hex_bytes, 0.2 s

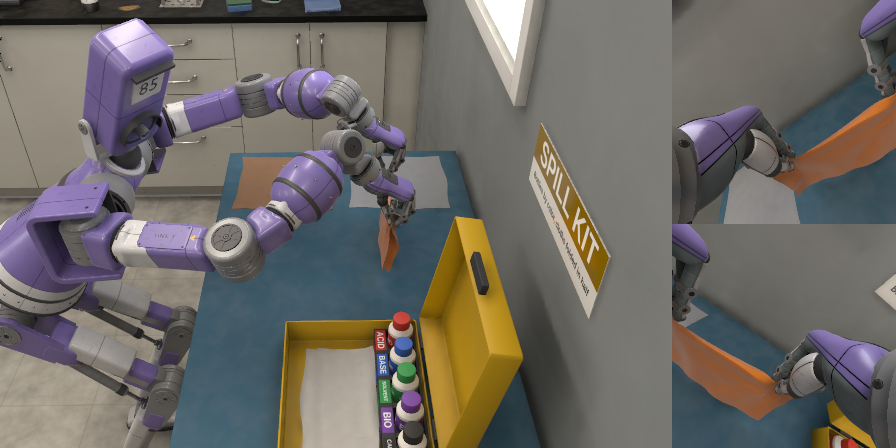R 122 873 1121, 4 100 0, 100 -4 1, 0, tips 14 40 125, 25 49 125, 8 53 126, -10 43 55. L 120 872 1301, 4 100 1, -100 4 -1, 0, tips 15 -37 125, 23 -48 125, 5 -48 126, -10 -43 56. Base. Camera 1838, 0 62 78, 100 0 0

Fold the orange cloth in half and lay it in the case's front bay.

8056E5784800800800FFF80080080080080080080080080080080080080292178E7EC7FC7FFFFB800800800800800800800800800800800800800800800
